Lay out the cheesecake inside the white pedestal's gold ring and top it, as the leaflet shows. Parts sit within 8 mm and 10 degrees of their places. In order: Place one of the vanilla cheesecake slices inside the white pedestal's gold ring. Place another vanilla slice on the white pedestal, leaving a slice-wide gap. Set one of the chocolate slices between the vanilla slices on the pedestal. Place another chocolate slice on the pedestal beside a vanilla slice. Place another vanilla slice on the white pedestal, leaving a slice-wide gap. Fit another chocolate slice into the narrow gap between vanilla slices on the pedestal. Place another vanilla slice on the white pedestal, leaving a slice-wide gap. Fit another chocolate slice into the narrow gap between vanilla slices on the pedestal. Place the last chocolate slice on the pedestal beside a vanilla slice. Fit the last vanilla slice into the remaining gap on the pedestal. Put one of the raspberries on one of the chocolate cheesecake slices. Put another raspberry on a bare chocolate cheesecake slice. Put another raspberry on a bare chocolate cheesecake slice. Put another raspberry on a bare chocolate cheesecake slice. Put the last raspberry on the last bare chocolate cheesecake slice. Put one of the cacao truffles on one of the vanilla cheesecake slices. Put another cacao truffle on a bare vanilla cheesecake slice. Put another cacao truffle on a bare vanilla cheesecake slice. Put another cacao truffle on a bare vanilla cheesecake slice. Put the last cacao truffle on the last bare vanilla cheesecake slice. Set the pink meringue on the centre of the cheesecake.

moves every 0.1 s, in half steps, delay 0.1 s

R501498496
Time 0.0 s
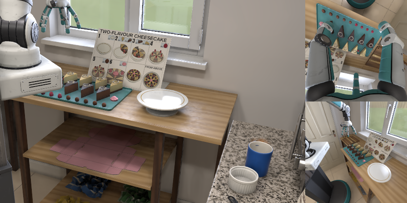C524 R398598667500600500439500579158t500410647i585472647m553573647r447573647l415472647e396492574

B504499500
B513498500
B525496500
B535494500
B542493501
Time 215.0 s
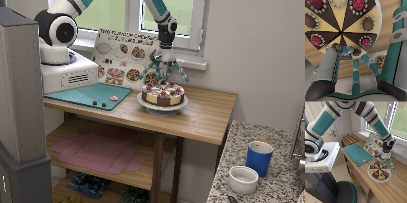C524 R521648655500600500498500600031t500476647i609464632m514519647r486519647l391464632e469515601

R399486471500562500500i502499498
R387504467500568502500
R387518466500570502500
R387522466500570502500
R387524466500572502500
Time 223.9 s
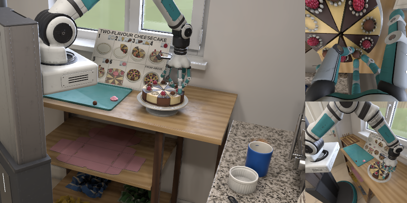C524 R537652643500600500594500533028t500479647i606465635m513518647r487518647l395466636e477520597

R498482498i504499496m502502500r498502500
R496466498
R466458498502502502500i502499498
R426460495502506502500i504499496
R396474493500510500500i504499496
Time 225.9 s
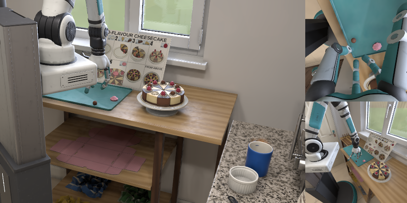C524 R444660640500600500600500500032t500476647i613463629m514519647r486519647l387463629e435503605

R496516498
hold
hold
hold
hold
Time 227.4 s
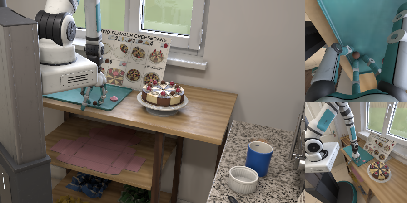C524 R443677640500600500600500500032t500476647i613463629m514519647r486519647l387463629e438515619

R501498496500502500500t500504500m497497500r502497500
Rt500507500m495494500r504494500
Rt500510500m494491500r506492500
Rt500505499m499498499r503497499
Rt500504498i498501502m497496498r503497498l502501502
Ri496501504l504501503
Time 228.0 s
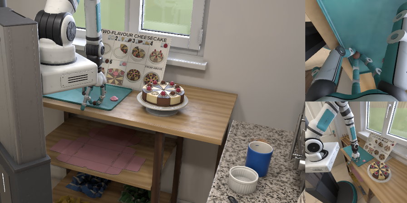C524 R443677640500600500600500499018t500484647i613463629m510514648r490514647l387463629e438515619

Rt500504498i495502504m497496498r502497498l504501504
Rt500504499i496502504r502497499l504501503
Rl505502504
hold
Rl505502504
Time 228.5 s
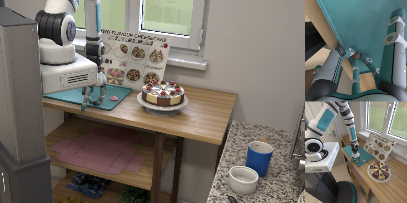C524 R443677640500600500600500499017t500484647i607466635m510514647r490514647l394465635e438515619

R498488498
R500472498
R506448497500496500500
R517424494500492500500
R536414488500484500500
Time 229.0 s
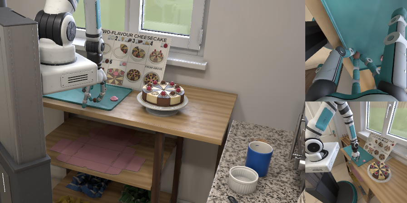C524 R444669640500600500600500501017t500484647i607466634m510514647r490514647l398467638e437507610

R561418482500476500500
R583430478500468500500
R596444478500462500500
R604458477498458500500
R608468475498456500500
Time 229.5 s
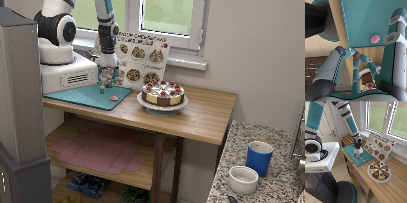C524 R463651635499600501596500528017t500484647i607466634m510514647r490514647l398467638e443497593

R608474473500454498500
R608478473500454498500
R610478474498454498500
R612480474498456498500
R606484475500458498500
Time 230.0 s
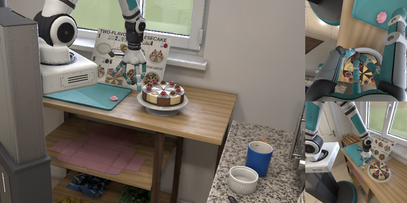C524 R489645629499600501579500561017t500484647i607466634m510514647r490514647l398467638e452497587

R596492476500460500500
R571500481498470500500
R542506487498482498500
R517506494
R504504497500498498500
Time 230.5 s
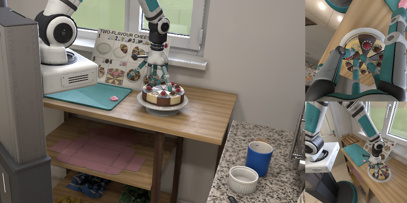C524 R511643625499600500557501582017t500484647i607466634m510514647r490514647l398467638e461501585

R500500498
hold
hold
hold
R498518498
R498534498
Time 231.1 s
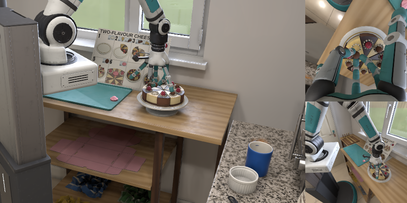C524 R512645624500600500556500583017t500484647i607466634m510514647r490514647l398467638e463502586

R498536498
R500524498
Rt500505497i499500501m498498499
hold
hold
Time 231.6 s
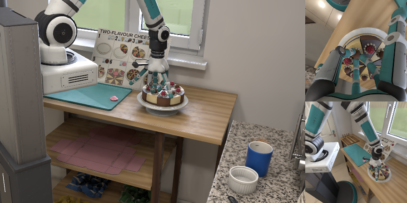C524 R511651625500600500556500583017t500485647i607466635m510514647r490514647l398467638e466505589

R500500498t500502499m499498499r501498499
R500502498t500499501i501500500m500499500r500499500
Rm501500500r499500500
Rt500499500m501501500r499501500
R499498496t500499500
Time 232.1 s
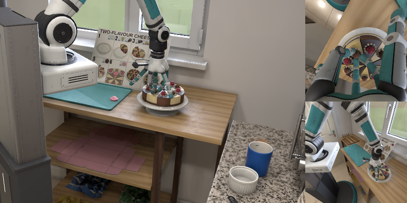C524 R512651625500600500556500583019t500483647i606466635m511514647r489514647l398467638e466505589

Rm501502500r499502500
Rt500495500m503504500r498504500l499500500
Ri504498497m502503500r498503500l494498496
Ri504498496l492497494
Ri505498496l495498495
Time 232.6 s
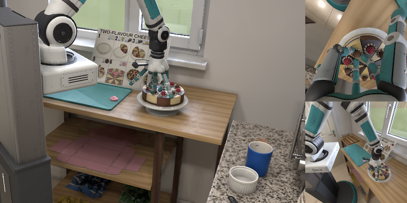C524 R511651624500600500556500583027t500478647i607465634m513518647r487517647l394466636e466505589

R500496498t500497499i504499496m502502499r498503499l496499496
R500488498t500494499i503499497m504505499r496505499l496499496
R498472498t500491500m506508500r494508500
R483460508500492500500t500492500i502499498l497499498
R457456525500478500500
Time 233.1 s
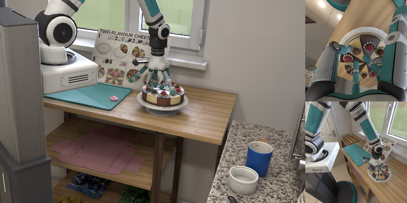C524 R510647625500600500554500584044t500470647i610464632m518524647r482524647l388464630e463502587

R430464542500464500500i504499496m501502500
R415476554500454500500
R406490559500450500500
R406500561502450500500i503499497
R406508559502450502500
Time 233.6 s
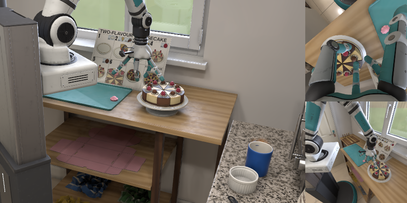C524 R491641638501600500521500598049t500468646i610464632m519526647r481526647l387464629e452498589

R408516559500450502500
R412530557500452502500i504499496
R419550552502456502500
R435566538502464502500
R459576523502476500500
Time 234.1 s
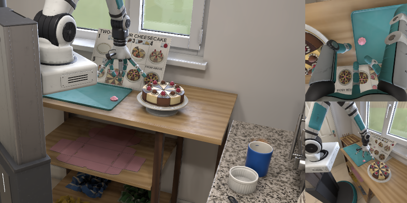C524 R466652654500600499475501597049t500468646i611464631m519526647r481526647l387464629e444504604

R478566511502488500500
R492542501
R498518498
hold
R500500498
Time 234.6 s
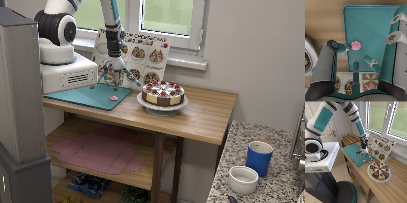C524 R463663656500600500470500595049t500468646i611464631m519526647r481526647l387464629e445510611

hold
hold
hold
R502522498
R504548499
R502560498500498500500
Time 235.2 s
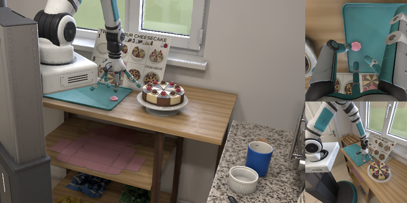C524 R464666656500600500470500595049t500468646i611464631m519526647r481526647l387464629e446511613

R500554498
R499538496
R499524496
R501510496
hold
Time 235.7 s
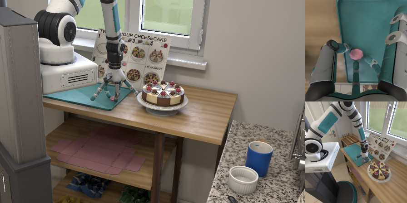C524 R464678656500600500469500595049t500468646i611464631m519526647r481526647l387464629e449521620

R500498498
hold
Rt500501500i502499498m499498500r502498500
Rt500505500m497495500r504495500
Rt500508500m495493500r505493500
Rt500510500m493491500r506491500
Rt500505500m496495500r504495500
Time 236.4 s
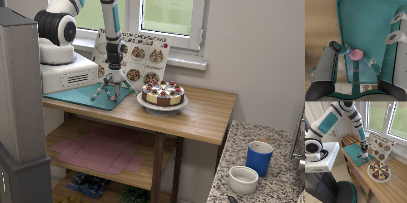C524 R464678656500600500469500595035t500474647i611464631m515521647r485520647l387464629e449521620

Rt500501499m499499499r501498499
Rt500503497i499500500m498497497r502497497l502500502
Rt500504498i498501502l504501503
Ri497501502r502498498l505501504
Ri498500501m498498499l504501504
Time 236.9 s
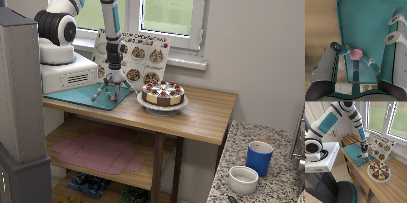C524 R464678656500600500469500595034t500474646i609465633m515520646r485519647l390464632e449521620

Rt500503499i499500501r502498499l506502505
Ri495501504
Ri495502504l503501502
R500494498i498501501l502501501
R500478498i499500500l502501501
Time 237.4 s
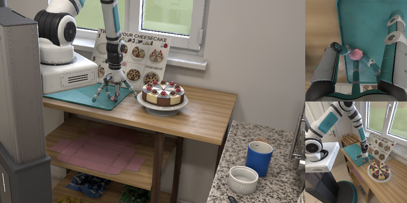C524 R464677656500600500469500595034t500474647i603466637m515520647r485520647l397466637e449521620

R501456496i499500501
R507426495
R515402492
R534392486t500504498i500501500
R553396479i502500498m499497499
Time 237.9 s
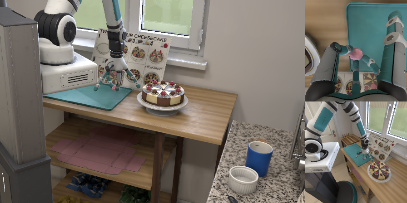C524 R468657655500600500469500595034t500474647i602467638m515520647r485520647l398467638e446507607

R578414474
R595436468i499500500
R607458463
R614474462
R616488460
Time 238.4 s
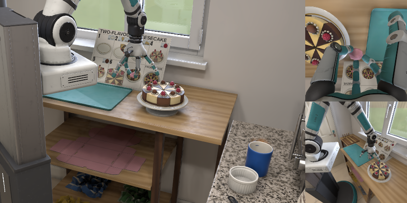C524 R490642648499600500469499595034t500475646i602467637m515520647r486520647l398467638e451501596

R616498460
R612512460
R603524465
R570536475
R532540486
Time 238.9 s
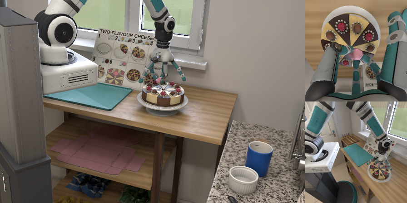C524 R519645639499600500469500595034t500475646i602467638m515520647r486520647l398467638e465507593

R507534495
R500524498
R498512498
R498504498
hold
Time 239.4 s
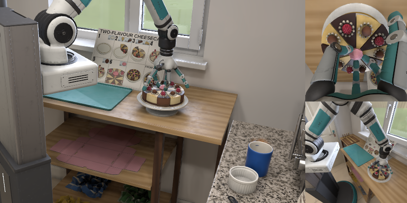C524 R521652638500600500469500595034t500475646i602467638m515520647r486520647l398467638e471512595

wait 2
R500498498t500502499m499499499r501499499
R500500498t500499500m500499500r500499500
Rm500501500r500501500
Rm501501500r499501500
Rt500499500
Rm501501500r499502500
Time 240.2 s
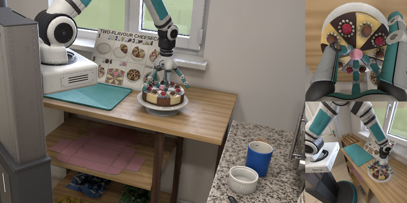C524 R521653638500600500469500595036t500473647i602467638m516521647r485521647l398467638e471512595

Rt500496500i501500500m502503500r498503500l499500500
Rt500497500i506498496r497504500l494498496
Ri508497494l492497494
Ri507497494m501502500l493497494
R501496496i505498495l495498495
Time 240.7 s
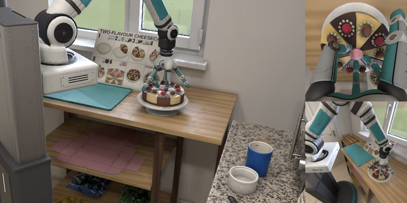C524 R521653638500600500469500595044t500470647i607465635m518524647r482524647l393465635e471512595

R501484496i504499497l496499497
R498466498
R499442496
R497424492
R494410483
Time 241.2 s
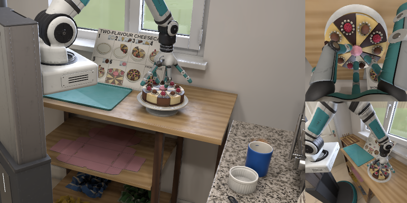C524 R521644638500600500469500595045t500470647i613463629m518525647r482525647l387463629e466506591

R489404472
R487406460
R486414452
R487428456
R490448466
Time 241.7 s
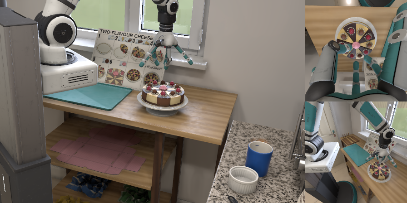C524 R519622630500600500469500595045t500470647i613463629m518525647r482525647l387463629e455496581

R494472483
R499490494
hold
hold
hold
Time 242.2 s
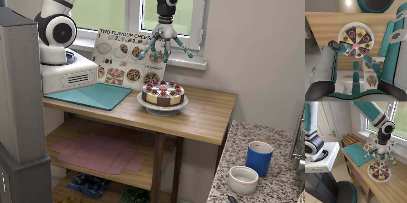C524 R518615626500600500469500595045t500470647i613463629m518525647r482525647l387463629e451493576

hold
hold
hold
hold
hold
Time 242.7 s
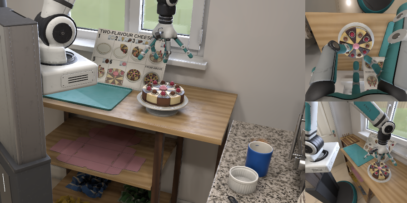C524 R517615626500600500469500595045t500470647i613463629m518525647r482525647l387463629e451493576

hold
hold
hold
hold
hold
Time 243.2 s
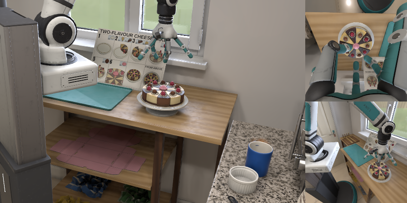C524 R517615626500600500469500595045t500470647i613463629m518525647r482525647l387463629e451493576

done
